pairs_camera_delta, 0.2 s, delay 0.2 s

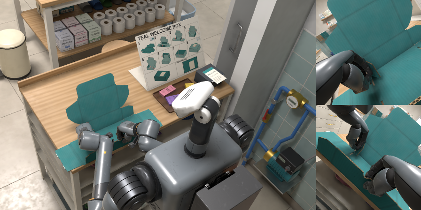R -157 158 1616, -21 61 76, -70 -64 33, 0, tips 17 41 122, 24 56 124, 6 53 124, -13 50 121. L -307 148 1617, -1 49 87, 47 78 -43, 0, tips 19 -48 116, 25 -59 121, 6 -65 122, -15 -69 121. Base. Camera 1357, 10 -68 -73

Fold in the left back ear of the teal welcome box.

R: position x=-1 y=+3 z=+5 rotation rx=-0.1 ry=+0.3 rz=-0.2 thumb thumb_x=+5 thumb_y=+34 thumb_z=-19 index index_x=-2 index_y=-21 index_z=-10 middle middle_x=+0 middle_y=-11 middle_z=-6 ring ring_x=+0 ring_y=-7 ring_z=-4 | L: position x=+8 y=-12 z=+14 rotation rx=-0.1 ry=-2.7 rz=+4.8 thumb thumb_x=+0 thumb_y=-4 thumb_z=+0 index index_x=-1 index_y=+7 index_z=+0 middle middle_x=+0 middle_y=+8 middle_z=+0 ring ring_x=+0 ring_y=+5 ring_z=+0 | base forward=+0 left=+0 turn_left=+0.0
